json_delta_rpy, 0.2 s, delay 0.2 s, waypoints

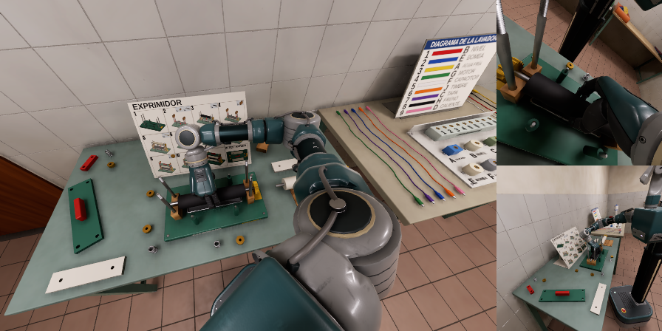R 381 -150 68, -3 -6 -100, -86 51 -1, 41, tips 15 19 124, 24 75 125, 7 75 125, -10 43 56, -22 42 51. Base. Head -44 53. Camera 107 -55 602, 43 -41 -80, -69 -72 0

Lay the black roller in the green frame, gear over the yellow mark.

{"arm": {"position": {"x": 4.2, "y": -8.8, "z": 37.3}, "rotation": {"roll": 0.1, "pitch": 0.3, "yaw": -0.1}, "grip": 0.46, "thumb": {"thumb_x": 0.0, "thumb_y": -1.3, "thumb_z": 0.0}, "index": {"index_x": 0.2, "index_y": 2.1, "index_z": 0.1}, "middle": {"middle_x": -0.1, "middle_y": 2.1, "middle_z": 0.3}, "ring": {"ring_x": -0.2, "ring_y": -0.6, "ring_z": -0.6}, "little": {"little_x": 0.8, "little_y": -0.9, "little_z": 0.2}}, "base": {"forward": 0.7, "left": 0.6, "turn_left": 0.0}, "head": {"pan": 0.5, "tilt": 0.2}}
